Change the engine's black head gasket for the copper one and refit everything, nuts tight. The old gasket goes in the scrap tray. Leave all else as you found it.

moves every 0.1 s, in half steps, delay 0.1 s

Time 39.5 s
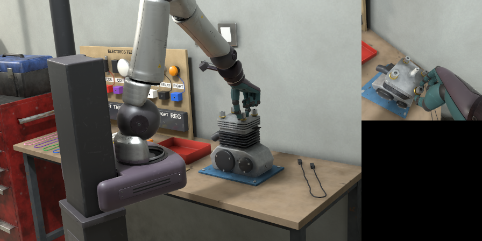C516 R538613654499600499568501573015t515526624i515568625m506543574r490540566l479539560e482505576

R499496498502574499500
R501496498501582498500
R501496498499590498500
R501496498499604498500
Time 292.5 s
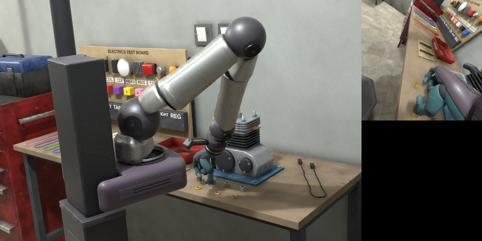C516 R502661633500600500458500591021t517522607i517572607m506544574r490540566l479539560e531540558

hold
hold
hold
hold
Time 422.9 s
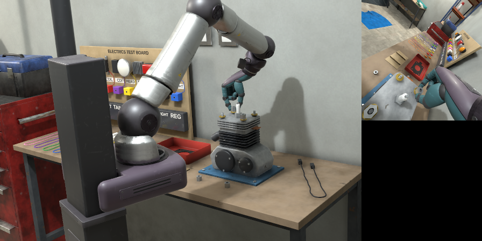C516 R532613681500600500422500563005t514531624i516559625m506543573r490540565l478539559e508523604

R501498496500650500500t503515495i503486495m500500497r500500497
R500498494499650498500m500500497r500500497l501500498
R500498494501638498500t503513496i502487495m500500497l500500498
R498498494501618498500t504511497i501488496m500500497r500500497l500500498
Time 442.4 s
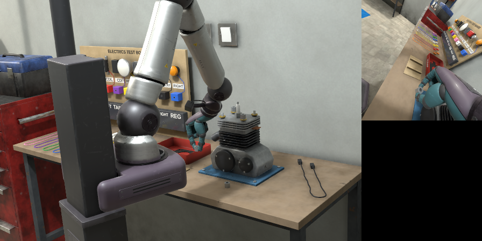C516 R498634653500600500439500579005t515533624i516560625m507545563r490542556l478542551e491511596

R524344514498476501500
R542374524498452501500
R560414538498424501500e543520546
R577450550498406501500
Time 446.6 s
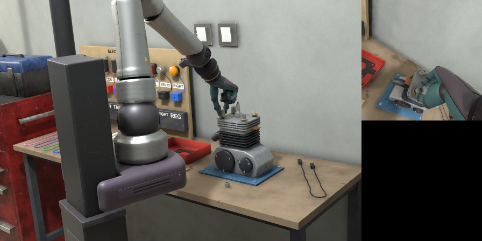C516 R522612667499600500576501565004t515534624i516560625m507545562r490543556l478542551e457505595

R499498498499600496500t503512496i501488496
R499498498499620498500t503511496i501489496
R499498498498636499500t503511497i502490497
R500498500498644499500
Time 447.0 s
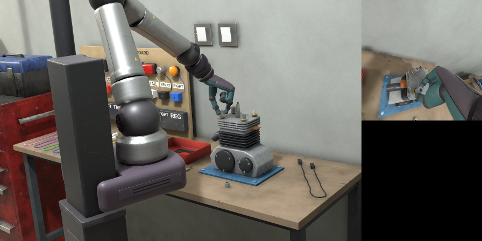C516 R522612667499600500598501520005t515533624i516560625m507545562r490543556l478542551e441512608

R500498500498646499500t503516495i502487496
R498500501498646501500
R498500501500646500500t503515495i501488496
R498500499501646502500t503513496i501490497
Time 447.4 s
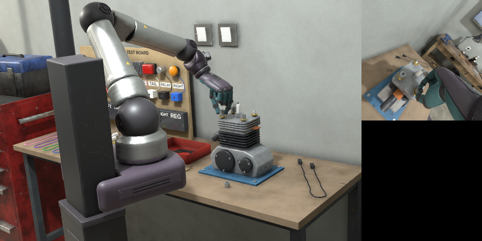C516 R522612667500600501583500445005t514532624i516559625m507545562r490543556l478542551e432528629

R499500498499646502500t503511497i501491497
R499500498499634502500t504510497i501492497
R500500500499596502500t504509498i501493498
R499500498499554504500t504508498i501494498
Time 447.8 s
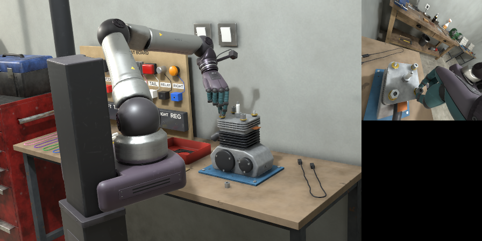C516 R522612667501600501519500402005t514533624i516560625m507545562r490543556l478542551e442541644

Rt504510497i501491497
hold
R499500498
Rt503511497
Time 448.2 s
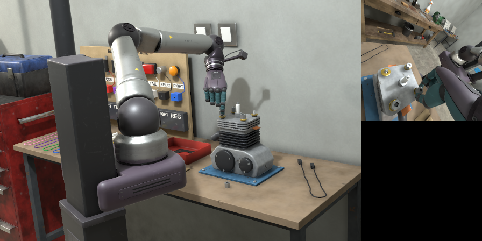C516 R521612667501600500496500400005t515533624i516560625m507545562r490543556l478542551e448544647

Rt501505499i500496499
R499498498500498500500t500499500i500501500
R499498498500490500500t500497500i500502500
R499498498500478500500t500495500i499504500
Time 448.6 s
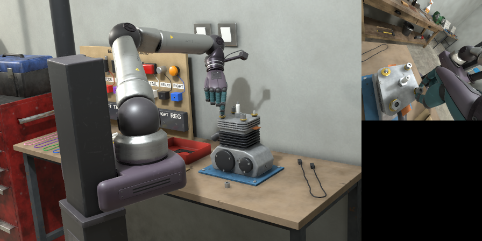C516 R522612668500600500496500400007t515532624i515562626m507545562r490543556l478542551e448544647

R499498498500446500500t500494500i499506500m500499503r500498502l500499502
R499498496500408500500t500496500i500505500m500500504r500499503
R499498496500374500500m500499505r500498507l501498505
R499498496500356500500m499499507l500499504
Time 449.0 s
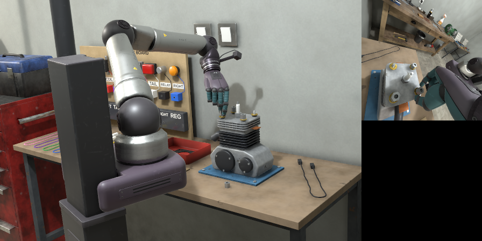C516 R522612668500600500527500404015t515526624i515568626m507545566r490542559l478541553e443541644

R499498496500350500500r500500504l500500503
R499498498500348500500m499501504r500500502l500500502
R499498498499346498500m500500502r500500502
R499500498501346498500m500500502l500500502
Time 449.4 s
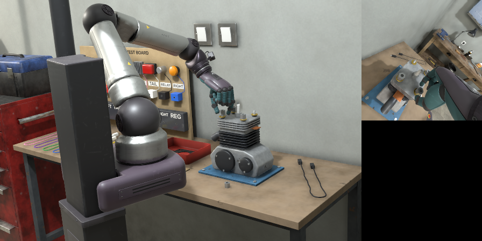C516 R522612667499600500589501454015t515526624i515568626m506544572r490541564l478540557e433528628

R498500499501354498500l500500501
R497502497502368499500m500500502r500499501
R498500499502380499500l501499501
R498498499502400499500e608450409
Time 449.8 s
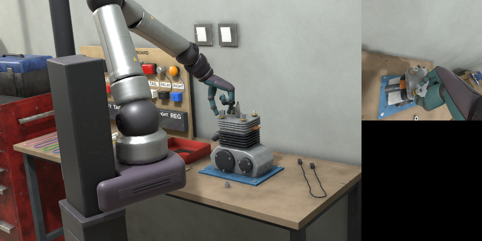C516 R522612667499600499595501530015t515526624i515568626m506544574r490540566l478540559e442512608

R499496498502418499500
R499494498502432499500e576480445
R501496498502440499500
R501496498502442499500
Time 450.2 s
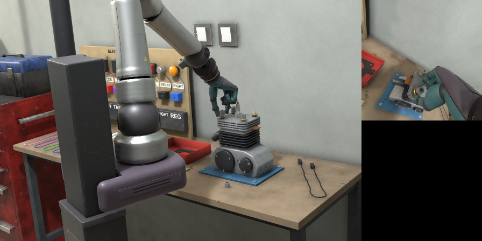C516 R522612667499600499572501569015t515526624i515568626m506544574r490540566l479539559e458505595

R501496498502442499500e559496466
R501496498502440499500
R499496498502438499500
R499496498502436499500
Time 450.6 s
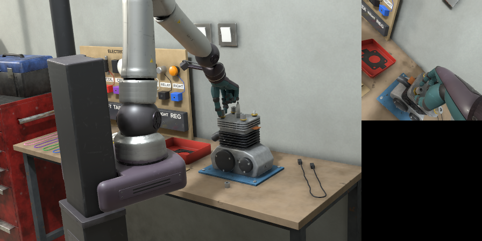C516 R522612667500600499547501588015t515526624i515568626m506544574r490540566l479539559e468504590

R499496498502436499500
R499496498502420499500
R500498500502394499500
R500498500502368501500
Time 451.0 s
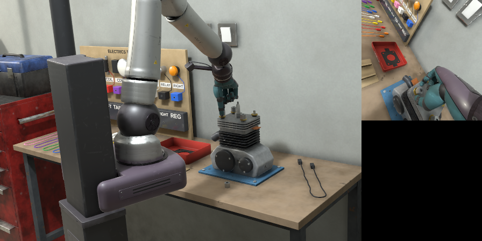C516 R522612668500600499511501599015t515526624i515568626m506544574r490540566l479539559e475505588

R502498499502354501500
R501498496501348502500
R500500494500348500500i499498500e595556568
R500500494500376500500t500504500i500494500
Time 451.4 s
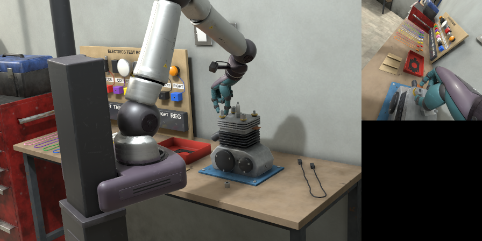C516 R522612668500600500437500578015t515526624i515568626m506544574r490540566l479539559e490510594

R500500494498422501500
R500500494498472501500i500494500
R498500494498510501500t500503501i500496500
R499500496500550500500t500503501
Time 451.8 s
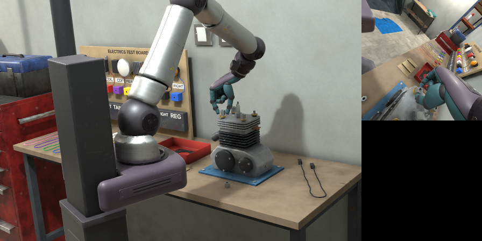C516 R522612668500600500411500545008t515530624i515562626m506544574r490540566l479539559e498516601

R499500498500592500500t500502500i500498499
R499500498500626500500t501506497i502491497m500500499r500500499l500500499
R501498496500644500500t501512495i502486495m500500497r500500497l500500497
R501498496500648500500t502511496i502488496
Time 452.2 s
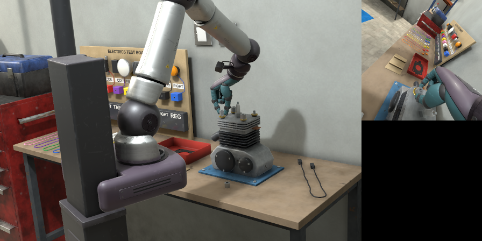C516 R522612668500600499442500582006t514531624i516559625m506544574r490540565l479539559e492511596

R500498494502644499500t503517495i503484494m500500497r500500497l501500497
R500496494501630498500t503518494i503482493m500500497r500500497l501501498
R498496494501606498500t504518494m500500497r500500497l501501498
R499496496501582498500i503481493m500500497r500500497l500500498
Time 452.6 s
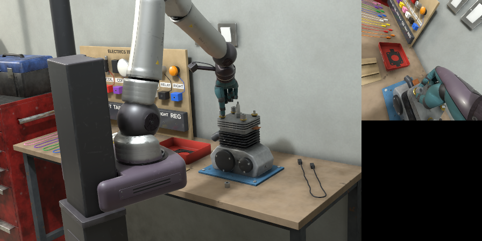C516 R522612668499600499515501599004t514533624i516559625m506544570r490540561l479540555e478505589

R499498496502568499500m500500497r500500497l500500498
R499498496500560500500
R497498497500558500500t503515495i502482493m500500497r500501498l500501498
R498498499499558498500t503514496i501483494m500500497
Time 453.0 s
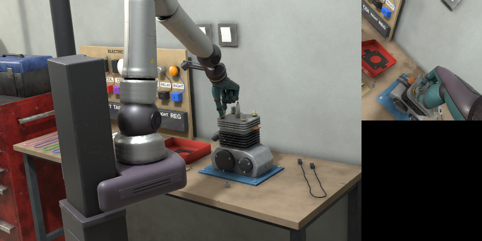C516 R522612667499600500551501586004t515533624i517559626m506544567r490540559l479540553e469504589

R498498499499560498500t503513496i501484494m500500497e432506539
R498498499499560498500i502485494m500501498r499501499l500501499
R498496499499560498500t503512496i502486495m500501498e435514542
R498498499498568499500t503511497i502487496r500501499
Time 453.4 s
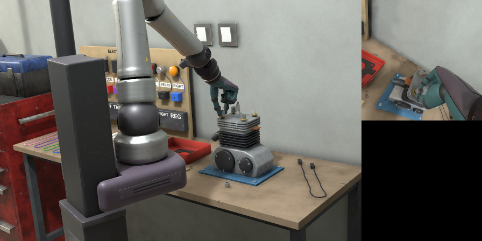C516 R522612667499600500576501565005t515532624i516559625m506545563r490541557l478541551e460505594

R499498498498592499500i502486495r500501499
R499496498498620499500t503512497r500502499
R498496499499640496500
R498496499499650496500i502487496
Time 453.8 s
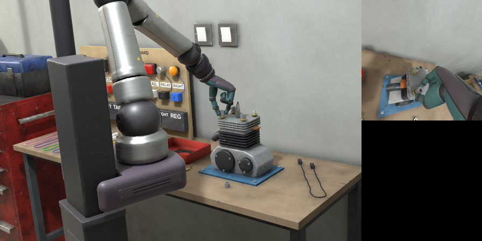C516 R522612667498600500598502519005t515532624i516559625m506545562r490543556l478542551e447509605

R496496499499652496500
R498496501499654498500
R498498501498654499500t503511497i502489496
R498498501498652501500t503508498i502491497
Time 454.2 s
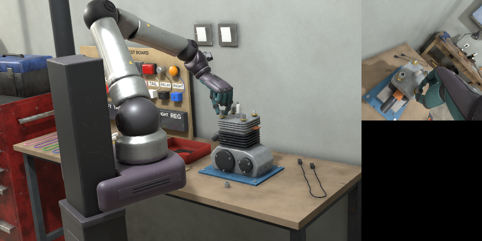C516 R522612667500600501580501440006t515532624i516559626m506545562r490543556l478542551e435524625

R498498501498652501500t503506498i501493498
R499498502499642502500t503505498i501494498m500500501
R501498502499602502500t503505499m500500502r500500501l500500501
R500498500t503506499i501493498
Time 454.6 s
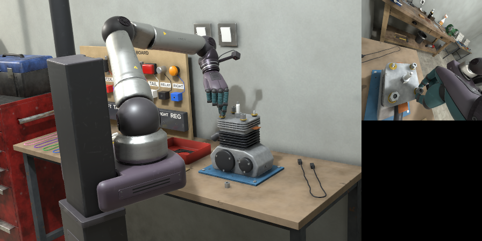C516 R522612667501600501512500401006t515532624i516560626m506545563r490543556l478542551e444538642

Rt503510498i502487496
R498498499500506500500t503513496i502484494
Rt503512496m500500499r500500499
Rt502511497i502486496l500500499
